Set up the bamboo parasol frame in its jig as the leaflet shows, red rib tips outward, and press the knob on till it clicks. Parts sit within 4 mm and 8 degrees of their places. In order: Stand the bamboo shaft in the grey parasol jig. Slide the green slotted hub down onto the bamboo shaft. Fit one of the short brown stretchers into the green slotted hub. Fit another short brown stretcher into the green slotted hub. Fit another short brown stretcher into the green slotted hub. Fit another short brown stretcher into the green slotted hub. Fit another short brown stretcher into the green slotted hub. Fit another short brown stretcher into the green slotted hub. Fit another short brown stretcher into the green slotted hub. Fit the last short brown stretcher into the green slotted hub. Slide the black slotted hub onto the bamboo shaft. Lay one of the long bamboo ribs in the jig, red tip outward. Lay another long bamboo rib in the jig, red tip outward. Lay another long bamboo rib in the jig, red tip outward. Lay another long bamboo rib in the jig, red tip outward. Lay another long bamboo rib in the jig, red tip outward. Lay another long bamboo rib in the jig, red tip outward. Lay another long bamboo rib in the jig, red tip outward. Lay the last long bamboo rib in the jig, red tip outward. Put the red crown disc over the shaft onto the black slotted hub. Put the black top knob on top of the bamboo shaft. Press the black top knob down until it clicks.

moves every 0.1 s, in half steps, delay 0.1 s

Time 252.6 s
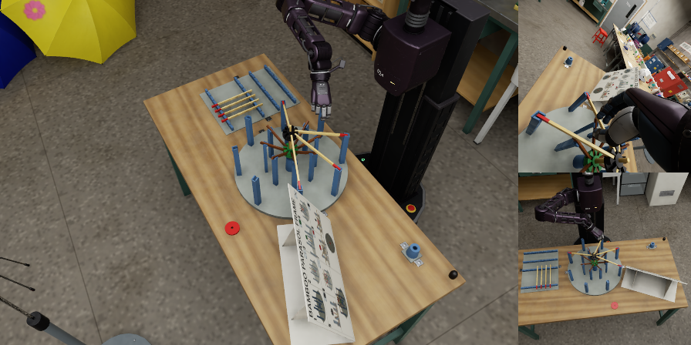C554 R539757494498600499506499400015t513525605i520553605m505554606r492534555l482533550e515704580

B515494502
B528489503
B534487504
R490504496501500499500 B528489504
B514494502
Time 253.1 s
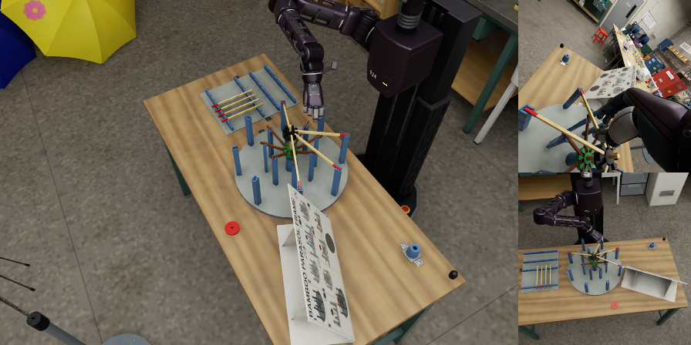C554 R529757492498600499507499400015t513525605i520553605m505554606r492534555l482533550e505704578

R514494500
hold
hold
hold
hold
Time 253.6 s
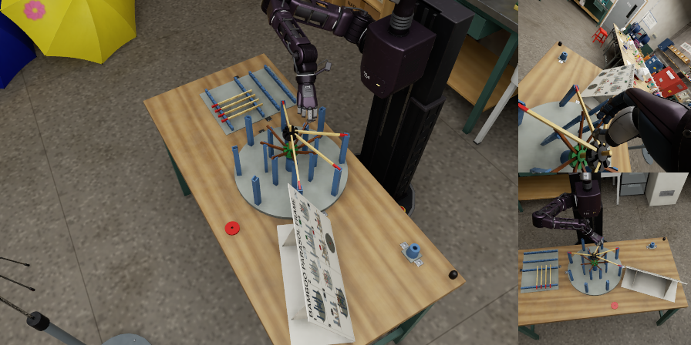C554 R527756491498600499508499400015t513525605i520553605m505554606r492534555l482533550e501704576

hold
hold
R489506517500496500500
R469516537500494500500
R450526561500490500500
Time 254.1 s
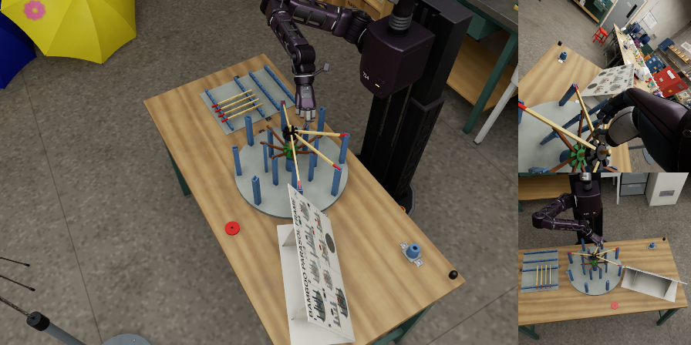C554 R525757492499600499508499400015t513525605i520553605m505554606r492534555l482533550e501704578

R440528573500488500500
R432532582500486500500
R429534585503486500500e518544586
R429536585503486500500e522540576
R426536585501484501500e525538571
